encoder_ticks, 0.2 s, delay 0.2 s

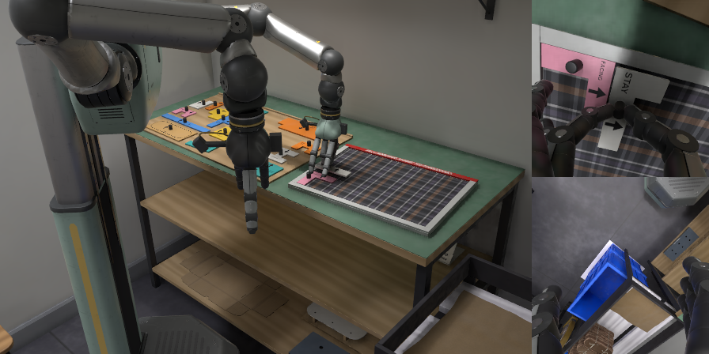R joints 3 126 -6 115 -72 32 27, 383 -500 339, 0 0 -100, 0 100 0, 126, tips 0 -75 145, 23 74 147, 0 74 147, -23 74 147. L joints 86 27 -107 73 -70 5 17, 594 187 57, -4 -5 -100, 50 86 -6, 7, tips 0 12 144, 23 -78 145, 0 -13 146, -23 -84 143. Torso joints 799. Base. Camera 425 -1391 873, -2 88 -48, 100 -1 -5
2087,3484,1981,3352,1234,2409,2354,126,0,-75,145,23,74,147,0,74,147,-23,74,147,3023,2360,830,2884,1254,2105,2241,7,0,12,144,23,-78,145,0,-13,146,-23,-84,143,799,0,0,2048

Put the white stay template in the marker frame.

2087,3483,1981,3352,1234,2409,2354,126,0,-75,145,23,74,147,0,74,147,-23,74,147,3015,2359,828,2879,1263,2100,2238,0,0,-7,133,23,-78,145,0,19,127,-23,-88,140,799,0,0,2048
